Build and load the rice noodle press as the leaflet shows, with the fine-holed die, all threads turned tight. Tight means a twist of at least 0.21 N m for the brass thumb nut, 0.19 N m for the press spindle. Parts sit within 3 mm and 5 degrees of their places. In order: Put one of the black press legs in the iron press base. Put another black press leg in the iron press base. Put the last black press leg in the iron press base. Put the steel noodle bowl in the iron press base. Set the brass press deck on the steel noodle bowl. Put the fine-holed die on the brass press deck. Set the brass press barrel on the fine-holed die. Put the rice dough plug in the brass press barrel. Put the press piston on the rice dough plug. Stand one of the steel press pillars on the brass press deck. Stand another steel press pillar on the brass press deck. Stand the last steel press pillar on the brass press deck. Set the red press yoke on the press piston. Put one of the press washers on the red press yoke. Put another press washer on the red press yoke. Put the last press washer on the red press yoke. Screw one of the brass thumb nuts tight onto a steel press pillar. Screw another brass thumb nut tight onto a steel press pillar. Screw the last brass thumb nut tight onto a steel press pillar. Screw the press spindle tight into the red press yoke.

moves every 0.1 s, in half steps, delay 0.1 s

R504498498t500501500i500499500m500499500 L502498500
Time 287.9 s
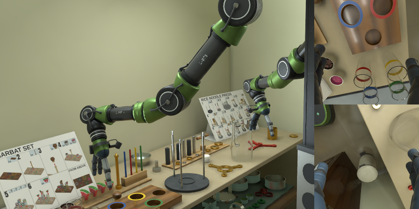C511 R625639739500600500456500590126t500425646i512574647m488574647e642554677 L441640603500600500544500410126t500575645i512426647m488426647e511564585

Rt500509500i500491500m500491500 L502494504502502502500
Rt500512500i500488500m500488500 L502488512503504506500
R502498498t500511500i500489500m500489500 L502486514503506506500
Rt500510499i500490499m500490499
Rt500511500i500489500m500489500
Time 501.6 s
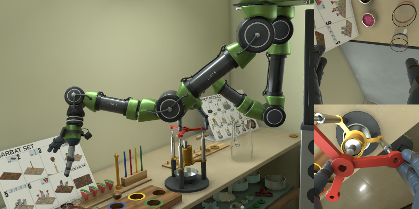C511 R533618690501600500598499518105t500440645i512563646m488561647e624607688 L404618594452587507551535421126t500575645i512426647m488426647e508572595

R504506503498498500500
R504508503
R504510503
R502510504498500500500
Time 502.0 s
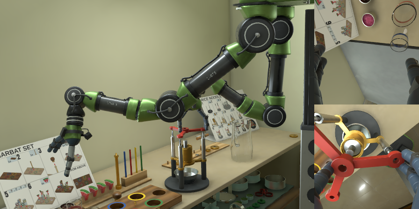C511 R533619691501600499598499519105t500440645i512563646m488561647e625607688 L404618594452587507551535421126t500575645i512426647m488426647e508572595

R502512502
R502512502
R504512501
R504512501
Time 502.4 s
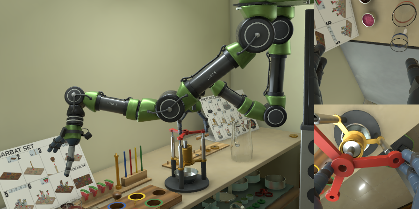C511 R533622691502600499598499519105t500440645i512563646m488561647e626607688 L404618594452587507551535421126t500575645i512426647m488426647e508572595

R504508499
R502504500
hold
R502498502
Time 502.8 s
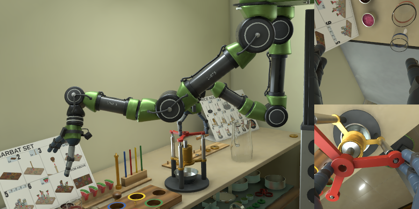C511 R533624691502600499598499519105t500440645i512563646m488561647e627607688 L404618594452587507551535421126t500575645i512426647m488426647e508572595

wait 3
R504500499
R504502499
R502504500
R502506502
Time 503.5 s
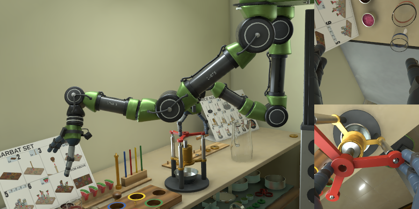C511 R533624691502600499598499519105t500440645i512563646m488561647e627607688 L404618594452587507551535421126t500575645i512426647m488426647e508572595

R502508502
R504512501
R504512499
R504512499
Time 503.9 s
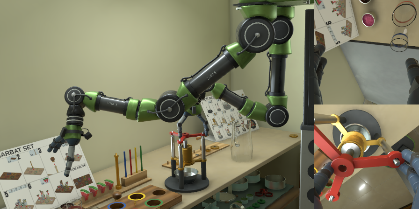C511 R533626691501600499598499519105t500440645i512563646m488561647e628607688 L404618594452587507551535421126t500575645i512426647m488426647e508572595

R502496502
hold
R504496501
hold
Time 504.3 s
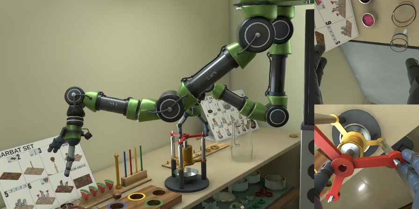C511 R533626691502600499598498519105t500440645i512563646m488561647e628607688 L404618594451587508551535421126t500575645i512426647m488426647e508572595

hold
hold
R504490499
R504484499
R504484499
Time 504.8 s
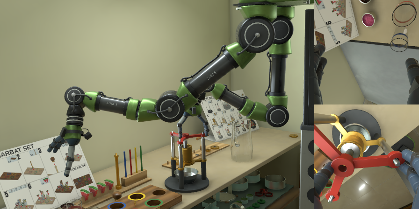C511 R533626691502600499598499519105t500440645i512563646m488561647e628607688 L404618594452587508551535421126t500575645i512426647m488426647e508572595

R504488499500498502500
hold
hold
hold
hold
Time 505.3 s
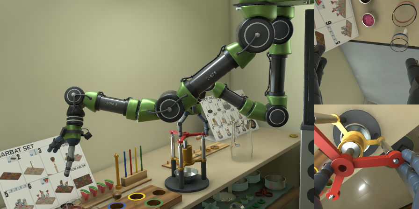C511 R533624691501600499598499519105t500440645i512563646m488561647e628607688 L404618594452587507551535421126t500575645i512426647m488426647e508572595

R502494500
R502494500500502502500
R502496500
R502504502
R502508502
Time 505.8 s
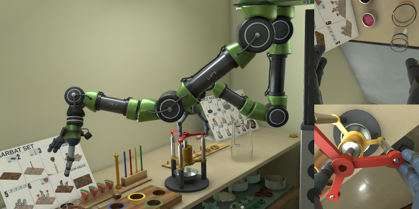C511 R533624691501600499598499518105t500440645i512563646m488561647e628607688 L404618594452587507551535421126t500575645i512426647m488426647e508572595

R502512502
R502510500
R504510499
R504510499
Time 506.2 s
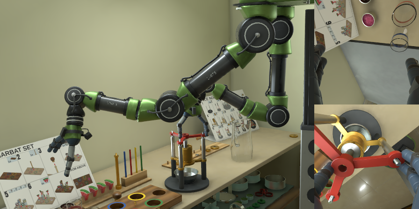C511 R533626691501600499598499518105t500440645i512563646m488561647e628607688 L404618594452587507551535421126t500575645i512426647m488426647e508572595

R504510501
R502508502
hold
hold
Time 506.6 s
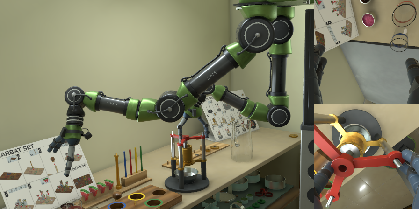C511 R533628691501600499598499518105t500440645i512563646m488561647e629607688 L404617594451587507551535421126t500575645i512426647m488426647e508572595

hold
R502500500500500500500t500516502i500486502m500487502
Rt500499500i500500501m500500501
Rt500499500i500501500m500501500
Rt500498500i500502500m500502500
Rt500497500i500503500m500503500
Rt500491500i500507500m500507500
Ri500505500
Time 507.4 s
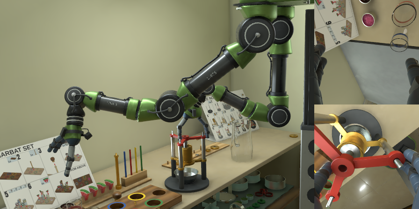C511 R533629691501600499598499518114t500436645i512568646m488566647e629607688 L404618594451587507551535421126t500575645i512426647m488426647e508572595

Rt500495500i500501500m500502500
hold
Ri500498501
R504490501
R504476501
R502460502
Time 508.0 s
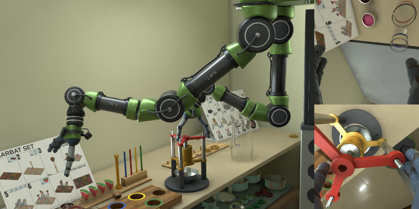C511 R533628691501600499598499518123t500429645i512570647m488569647e629607688 L404618594451587507551535421126t500575645i512426647m488426647e508572595

R502454500
R502460500
R504474499
hold
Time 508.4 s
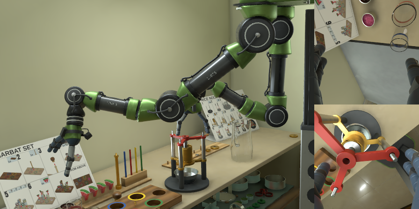C511 R533622691501600499598499518123t500429645i512570647m488569647e627607688 L404618594451587507551535421126t500575645i512426647m488426647e508572595

hold
hold
hold
R503482506500496500500t500509501i500492500m500492500
R500468514500490500500t500513501i500489500m500489500
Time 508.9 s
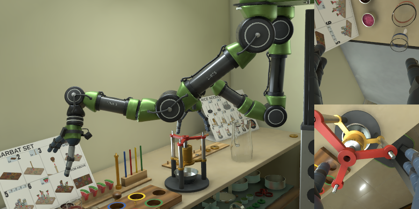C511 R533621691501600499598499518123t500429645i512570647m488569647e626607688 L404617594451587507551535421126t500575645i512426647m488426647e508572595

R497460541500476500500t500512500i500489500m500489500
R493466573500462500500t500510499i500490499m500490499
R486484615500448500500t500510499i500489499m500489499
R483504647500438502500t500511500i500489500m500489500
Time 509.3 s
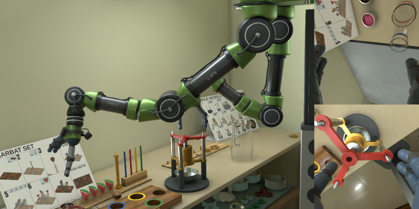C511 R533616696501600499596499529096t500443646i512557647m488557647e621607689 L404618594451587508551535421126t500575645i512426647m488426647e508572595

R481526668500434502500t500512500i500488500m500487500
R480544674500432502500t500513500i500487500m500487500
R481566668500434502500t500512500i500488500m500488500
R482586658500438502500t500512500i500488500m500488500
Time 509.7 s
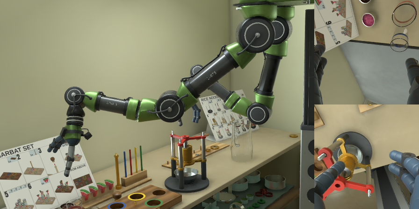C511 R529618721501600500580499560068t500457645i512543646m488542646e611605697 L404618594451587508551535421126t500575645i512426647m488426647e508572595

R485612637500444502500t500512500i500488500m500488500
R486632615502450502500t500512500i500488500m500488500
R491650586502460502500t500512500i500488500m500488500
R494658561502468502500t500512500i500488500m500488500
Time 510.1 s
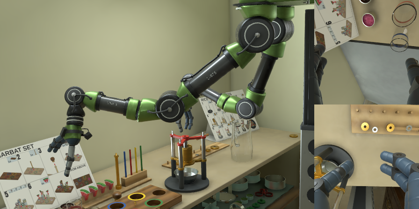C511 R526635745500600499556501583040t500472646i512529647m488528647e602601708 L404617594451587507551535421126t500575645i512426647m488426647e508572595

R497648537502478502500t500503500i500498500m500498500
R499630520502484502500t500511496i500491497m500491497
R501600508t500501500i500497500m500498500
R502574504502494502500t500511497i500491498m500491498
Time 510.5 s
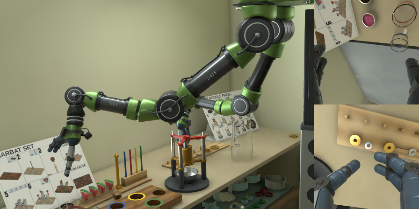C511 R525660753500600499542501591021t500482645i512520646m488519646e599598714 L404617594451587507551535421126t500575645i512426647m488426647e508572595

R502544500t500499501i500500501m500500501
Rt500504499i500497499m500496499
Rt500511495i500490497m500490497
Rt500500501i500499500m500499500
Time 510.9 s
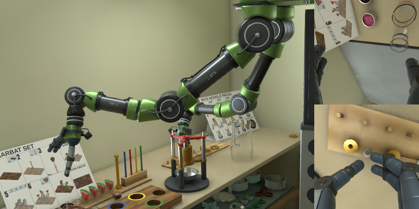C511 R525669753500600500540501592010t500487644i512514645m488514646e597597715 L404617594451587507551535421126t500575645i512426647m488426647e508572595

Rt500494503i500503502m500503502
hold
hold
R504514499
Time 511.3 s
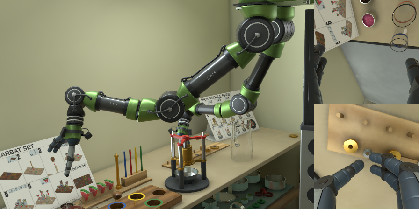C511 R525669753500600500540500592010t500486645i512514646m488513646e597598715 L404617594451587507551535421126t500575645i512426647m488426647e508572595

R504530501m500501500
R504542501502502500500
R504544501
R502540500
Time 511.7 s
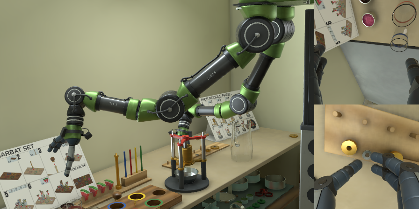C511 R525673754500600500540500592013t500484646i512515647m488514647e597597715 L404617594451587507551535421126t500575645i512426647m488426647e508572595

R502532500500500500500
R502520500
hold
hold
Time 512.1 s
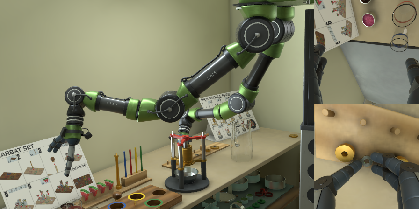C511 R525679754500600500541500591013t500484646i512515647m488515647e595596716 L404617594451587507551535421126t500575645i512426647m488426647e508572595

hold
Rt500505500i500496500m500496500
Ri500495500m500495500
Rt500506500i500495500m500495500
Rt500506500i500495500m500495500
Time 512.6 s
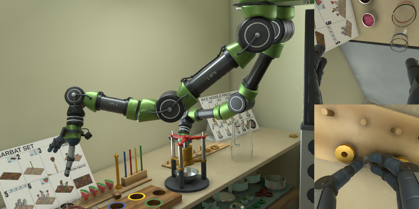C511 R525680754500600500541500591009t500487646i512512647m488512647e595596716 L404618594451587507551535421126t500575645i512426647m488426647e508572595

Rt500506500i500495500m500499500
Rt500505498i500497499m500497499
Rt500511494i500491496m500491496
Rt500517490i500486493m500485493
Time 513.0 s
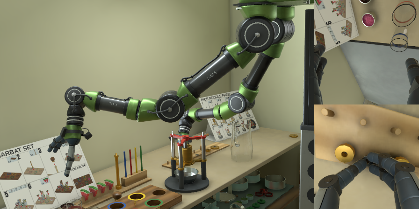C511 R525679754500600500541500591001t500492646i512510648m488510647e595596716 L404617594451587507551535421126t500575645i512426647m488426647e508572595

Rt500519489i500484492m500483492
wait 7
R502502498
hold
hold
hold
R502500500
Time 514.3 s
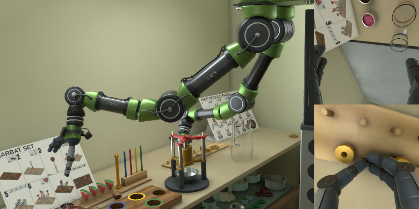C511 R525680754500600501541499591001t500491645i512509647m488510647e595596716 L404617594451587507551535421126t500575645i512426647m488426647e508572595

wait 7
R504492498
R504482498
R501466496
R501454492500502500500
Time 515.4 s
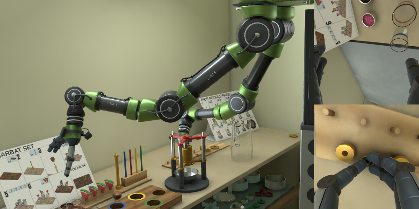C511 R525678754500600500541500591001t500491645i512509647m488510647e596596716 L404618594451587507551535421126t500575645i512426647m488426647e508572595

R498440482500504500500
R494428470500506500500
R490412453500508500500
R486400439500510500500
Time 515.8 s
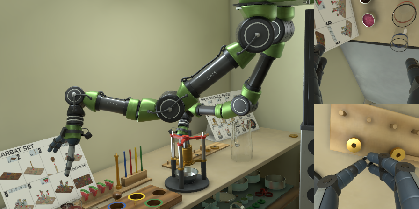C511 R525668750500600501543500590001t500491645i512509647m488510647e598598713 L404617594451587507551535421126t500575645i512426647m488426647e508572595

R484392425498510500500
R482388420498512500500
R481388416498512500500
R481390416500512500500
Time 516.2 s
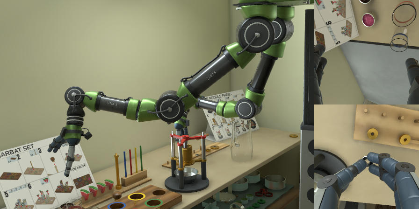C511 R521651739500600501548500588001t500491645i512509647m488510647e602601707 L404617594452587507551535421126t500575645i512426647m488426647e508572595

R481392414498512500500
R481392414498512500500
R481394412498512500500
R481396414498510500500
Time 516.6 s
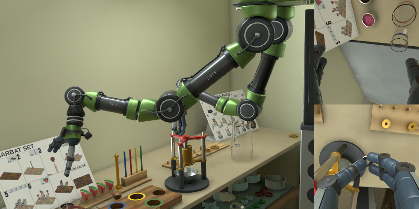C511 R518633725500600500554500584001t500491645i512509647m488510647e602602702 L404617594451587507551535421126t500575645i512426647m488426647e508572595

R481404416498510500500
R482414422498510500500
R485436429500512500500
R488456439500510500500
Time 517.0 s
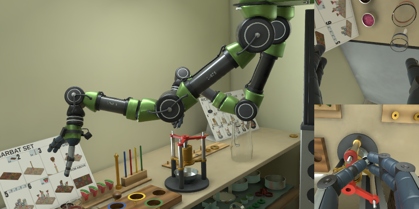C511 R514618711499600500559500581001t500491645i512509647m488510647e599601699 L404618594451587507551535421126t500575645i512426647m488426647e508572595

R493486459498508500500
R497506478
hold
R502510500
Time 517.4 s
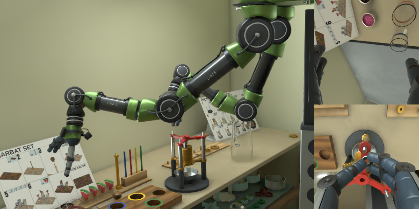C511 R513616704500600500562500578001t500491645i512509647m488510647e597601697 L404618594452587508551535421126t500575645i512426647m488426647e508572595

R502504502500500500500
hold
hold
R502498500
hold
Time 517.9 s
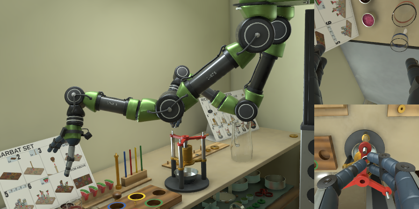C511 R513617704500600500562500578001t500491645i512509647m488510647e597601697 L404618594452587507551535421126t500575645i512426647m488426647e508572595

hold
R500502502
R496504502
R492508503
R491506505
R493508505502500500500
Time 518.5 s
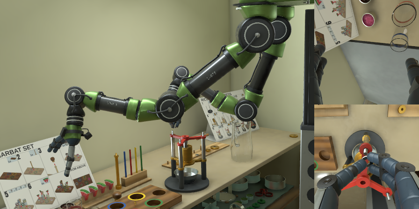C511 R512617705500600500562500578001t500491645i512509647m488510647e597601697 L404618594451587507551535421126t500575645i512426647m488426647e508572595

R495508505
R496510502
R498510502
R500510502
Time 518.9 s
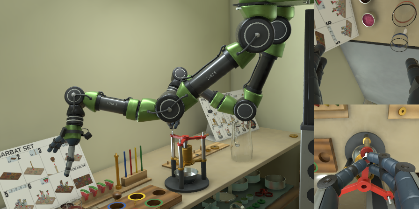C511 R510619705500600501562500578001t500491645i512509647m488510647e596601697 L404618594451587507551535421126t500575645i512426647m488426647e508572595

R502510502
R504510501
R504510499
R504510499
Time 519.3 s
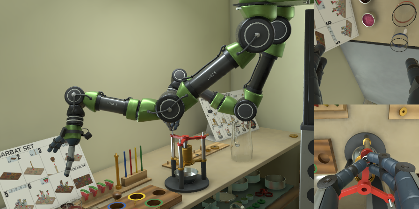C511 R510621705500600501562499578001t500491645i512509647m488510647e597601697 L404618594451587507551535421126t500575645i512426647m488426647e508572595

R502506500
hold
hold
hold
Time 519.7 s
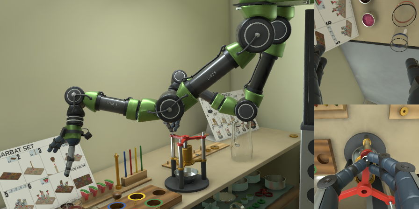C511 R510622705500600501562499578001t500491645i512509647m488510647e597601697 L404618594452587507551535421126t500575645i512426647m488426647e508572595

R504506501t500517491i500486493m500485493
R502512500t500513494i500489495m500488495
R504518499t500510495i500491496m500491496
R502518500t500508497i500493497m500493497
R504514501t500506497i500494497m500494497
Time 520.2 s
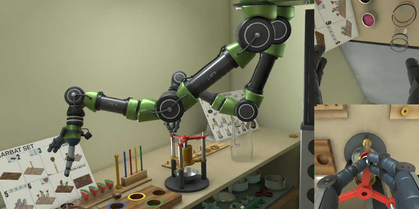C511 R510624705500600501562499578002t500491645i512510647m488510647e598601697 L404617594451587508551535421126t500575645i512426647m488426647e508572595

R502510502t500505498i500495498
Rt500504498i500496498m500495498
Rm500496498
Rt500503499
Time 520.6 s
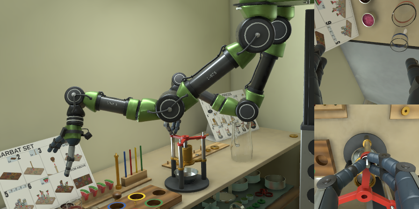C511 R510625705500600501562499578002t500491645i512510647m488510647e598601697 L404618594451587508551535421126t500575645i512426647m488426647e508572595

Ri500497499m500496499
Rt500502499i500498499m500497499
Rt500498500i500501499m500500499
Rt500494501i500504500m500503500
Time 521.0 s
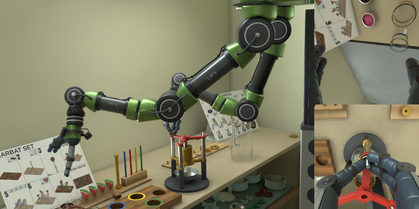C511 R510625705500600501562499578002t500491645i512510647m488511647e598601697 L404618594451587508551535421126t500575645i512426647m488426647e508572595

Rt500493501i500505500m500504500
Rm500504500
Ri500503500
R504498499
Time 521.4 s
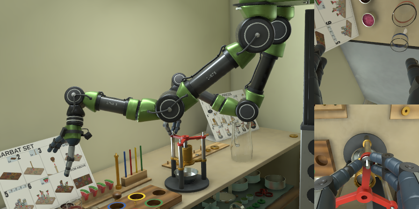C511 R510625705500600501562499578013t500484646i512514647m488514646e598601697 L404618594452587507551535421126t500575645i512426647m488426647e508572595

hold
R504492499
R502478502
R502460504500504500500
R505446509500510500500
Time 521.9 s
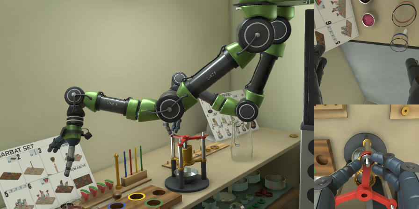C511 R510624705500600501562499578014t500484646i512515647m488515646e598601697 L404618594452587507551535421126t500575645i512426647m488426647e508572595

R518456532500522500500
R535484566500536500500
R553522602500548500500
R565552627500556500500
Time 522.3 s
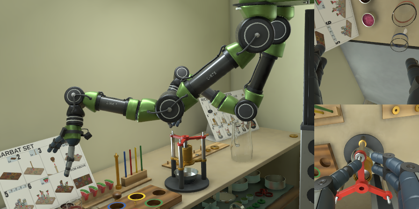C511 R512618711500600501572500569014t500484646i512515647m488515646e598601698 L404618594452587508551535421126t500575645i512426647m488426647e508572595

R570570638500558500500
R572580640500558500500
R572586640500556500500
R570588640502554500500
